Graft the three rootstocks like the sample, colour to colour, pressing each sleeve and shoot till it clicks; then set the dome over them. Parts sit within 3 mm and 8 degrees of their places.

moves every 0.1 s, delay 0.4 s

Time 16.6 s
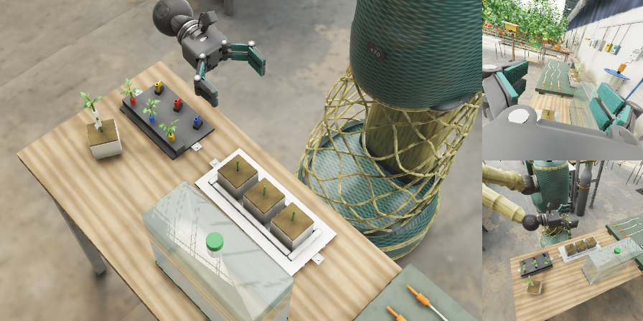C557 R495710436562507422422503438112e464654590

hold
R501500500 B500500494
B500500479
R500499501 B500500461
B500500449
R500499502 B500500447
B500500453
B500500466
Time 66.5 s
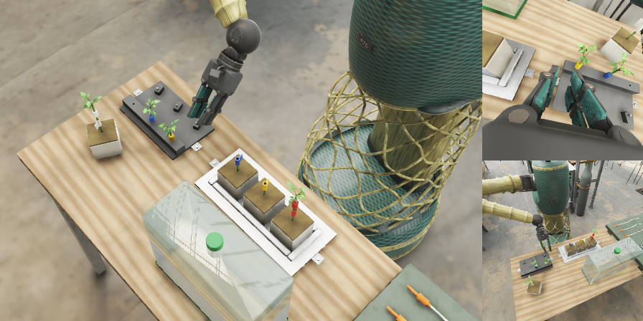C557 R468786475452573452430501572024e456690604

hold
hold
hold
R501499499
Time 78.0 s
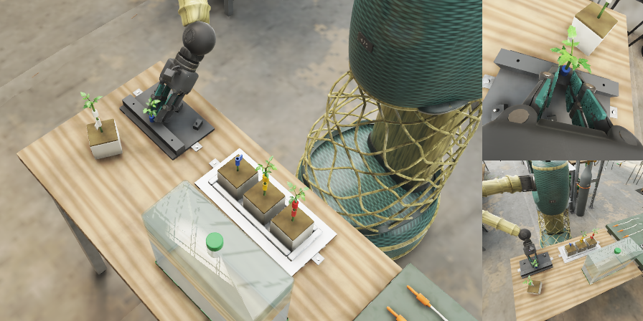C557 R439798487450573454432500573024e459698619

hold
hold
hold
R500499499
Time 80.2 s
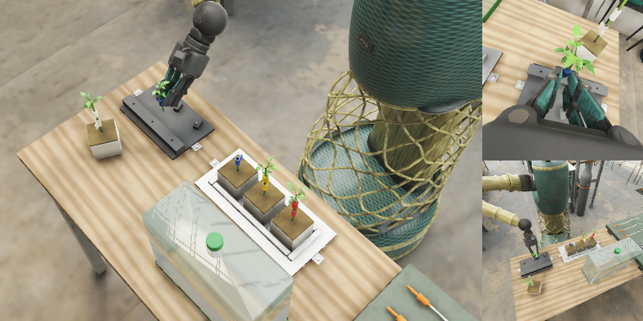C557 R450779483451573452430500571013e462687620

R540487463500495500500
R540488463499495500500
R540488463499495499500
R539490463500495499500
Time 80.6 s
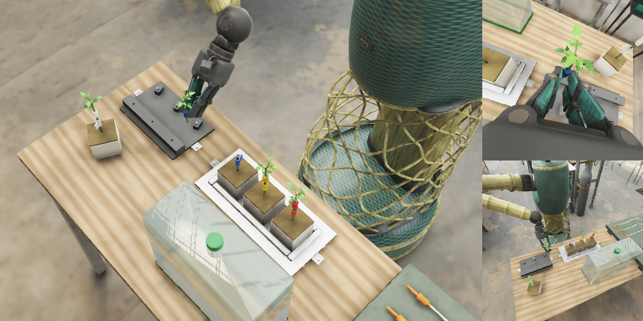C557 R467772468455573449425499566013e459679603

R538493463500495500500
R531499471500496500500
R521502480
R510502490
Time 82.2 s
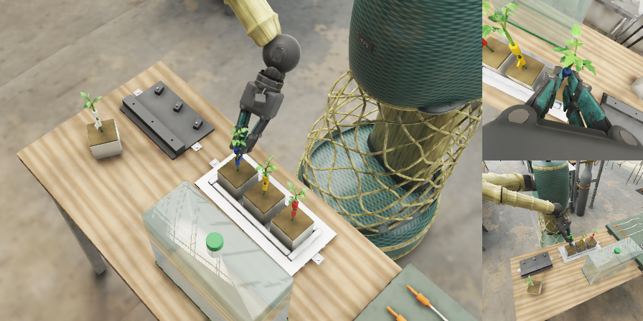C557 R496770441461573444418500557013e459672562

hold
hold
R500500500
R500499500
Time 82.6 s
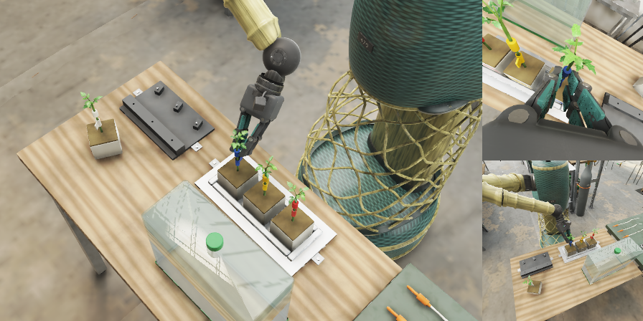C557 R497772441461573444418500557014e458674561

R499498500
hold
hold
hold
R500499500499500500510
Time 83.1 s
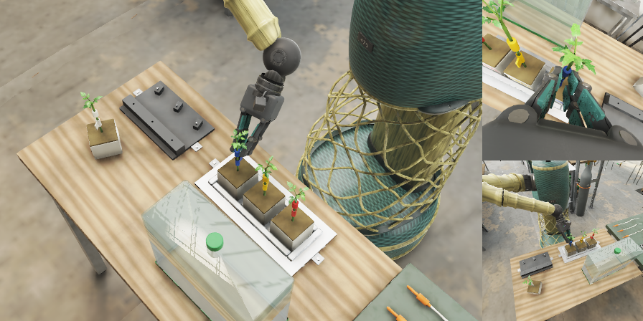C557 R497773441461573444418500557014e458674561

hold
hold
hold
R501501500
hold
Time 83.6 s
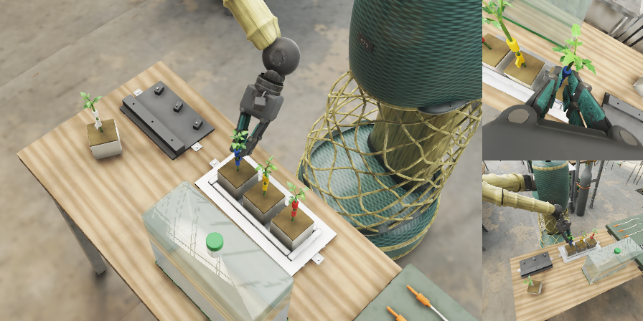C557 R496772441462573444418500557014e458674561

hold
hold
R506491506
R513482513
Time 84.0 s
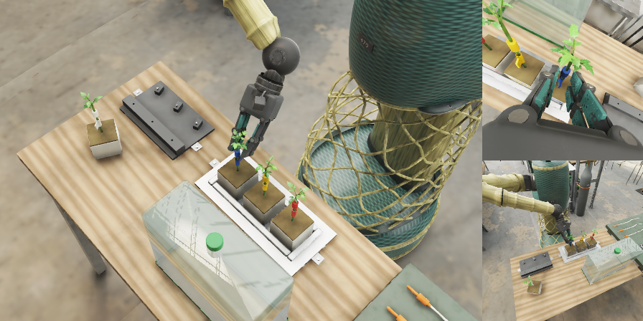C557 R496772441461573444418501557024e458674561

R524474519499499501500
R533471519499498501538
R531465504499497501500
R523460485498497501500
R511461468498497501500
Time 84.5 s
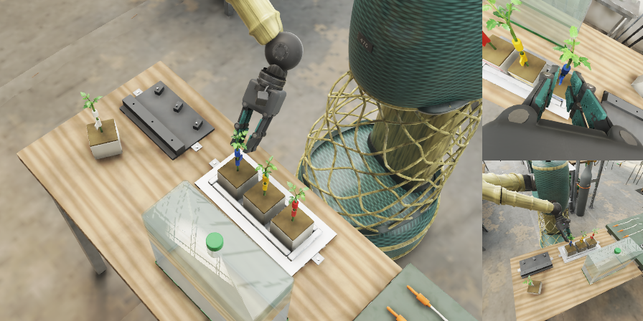C557 R499769444461573444418501557024e459671563

R501467459498497501500
R493472454498496502500
R489475452497496502500
R487478452497496501500
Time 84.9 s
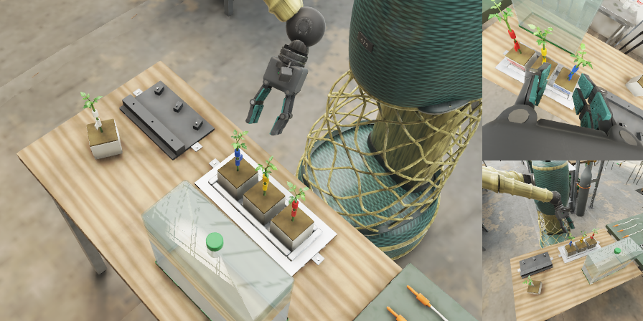C557 R511754445462571440416501554062e465660564

R485480451497496501500
R483482450497496502500
R482484450496496502500
R480486450496497502500
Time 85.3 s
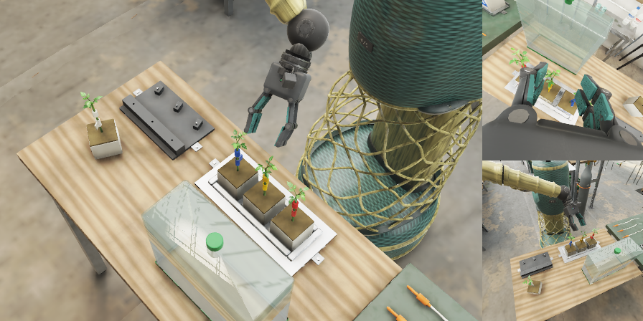C557 R509741426464568437413500550062e470654556

R478488451497497501500
R477491451497497501500
R476494452497497501500e500515473
R478498459498498502500e500515476
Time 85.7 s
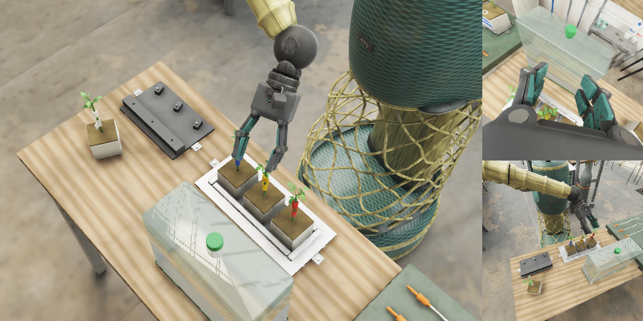C557 R502733405466565432410500545062e471655546

R482501471
R490501485499499501500
R496500495
R499500500499500500500
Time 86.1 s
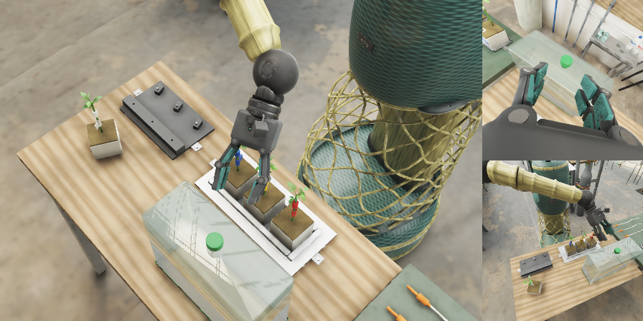C557 R493729384468562428409500541062e473659534

hold
R500502499
R497508492
R493514484
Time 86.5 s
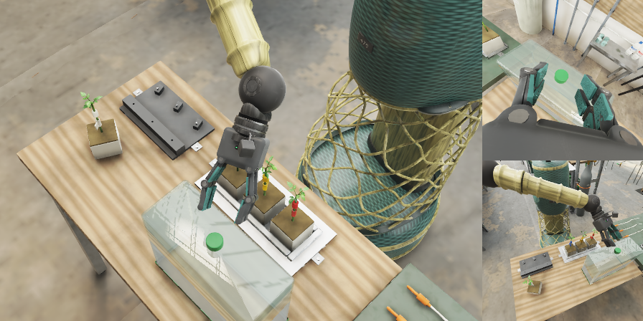C557 R488729376469561427408500539062e473662529

R491518480
R491518480
R493514484
R495509488
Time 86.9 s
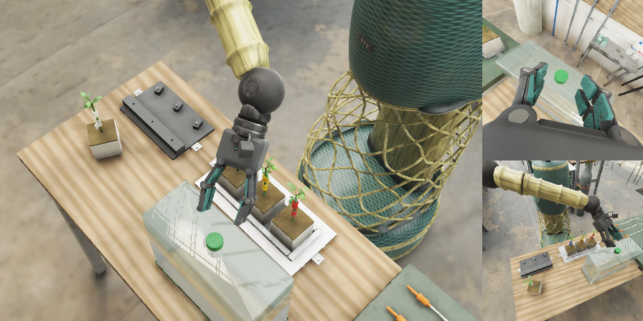C557 R487730375469561427408500540062e472663528

R498504494
hold
hold
R500500500500500500460
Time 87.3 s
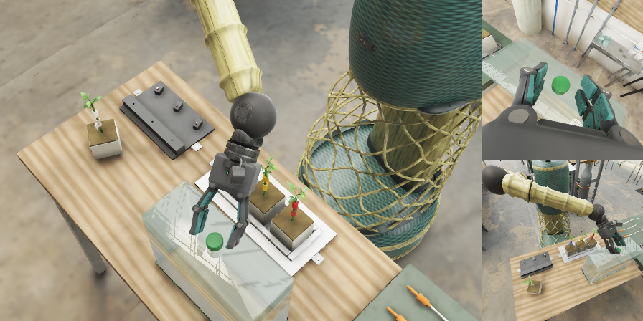C557 R483737367469561427408500540062e473669521

R500500500500500500460
R500500500500500500460
R500499500500500500460
R500500500500500500490
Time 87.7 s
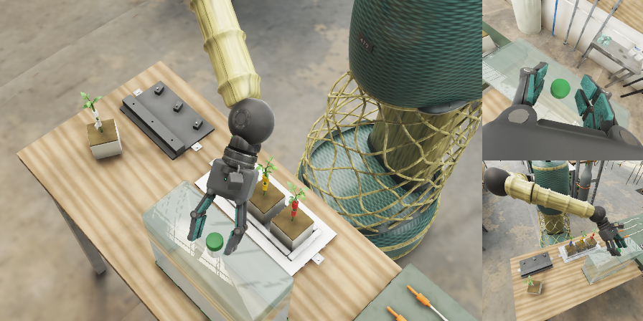C557 R483739365469561427408500540062e473670519

R501500500500500500490
R501500500500500500490
hold
hold
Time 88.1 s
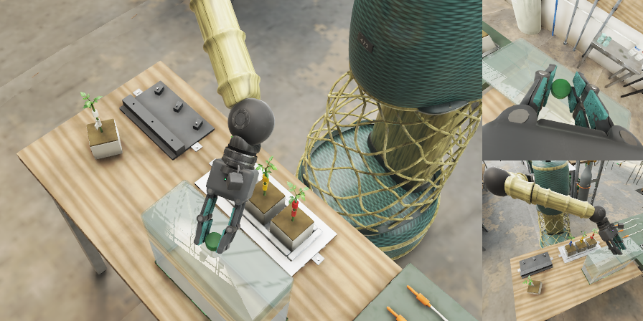C557 R482739365469561427408500540033e473670519

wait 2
R500491500
R500481500
R500468500
R501460501
R500451500
R500447500
R500444500
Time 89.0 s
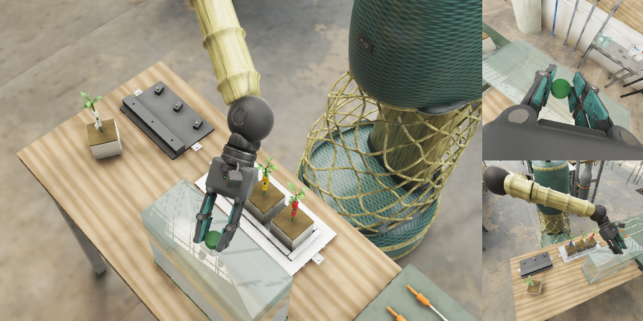C557 R482735365469561427408500540033e473668520

R500444500
R500445501
R501445503499501501500
R506450512
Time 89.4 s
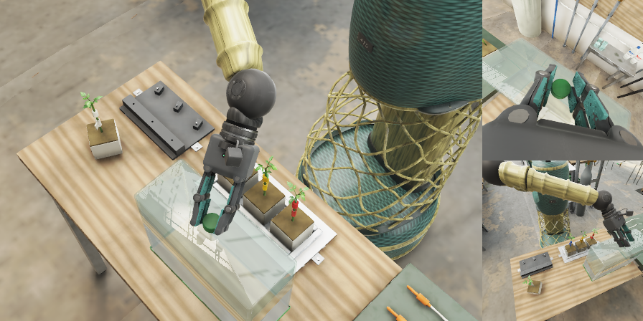C557 R483716365469562427408500539033e477659523

R512454522
R517467535
R521481543500501500500
R523492547
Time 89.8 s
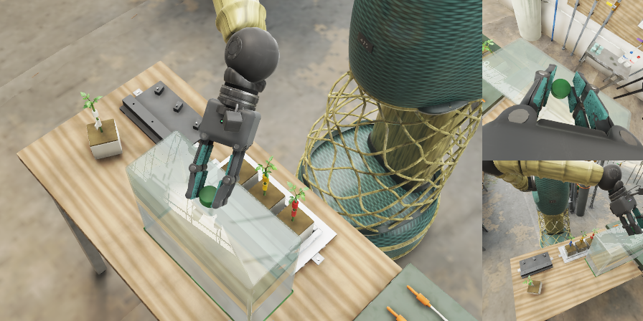C557 R483693366469561428408500540033e481651526

R524497548
R524500549
R524501549e498492540
R524501548
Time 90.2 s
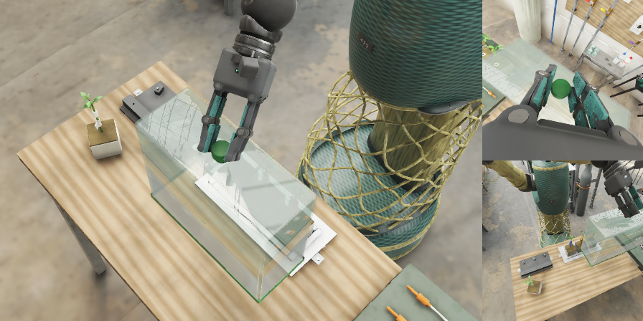C557 R489678379467561427409500541033e484642539

R524503547
R521514541500501500500
R517528532
R509541517
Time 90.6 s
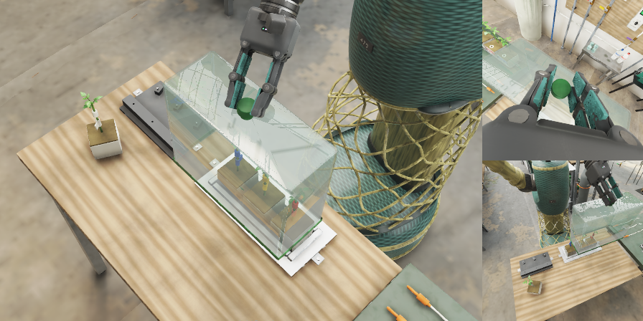C557 R500677400467561428409500541033e484637557

R503549505501500499500
R501551500
R501549499
R501549500
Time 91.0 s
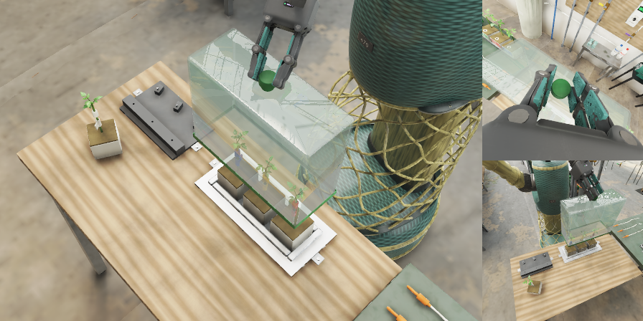C557 R509683418466560427409500542033e484635570

R501547501e484521484
R501546501e484522484
R500542500
R501532500
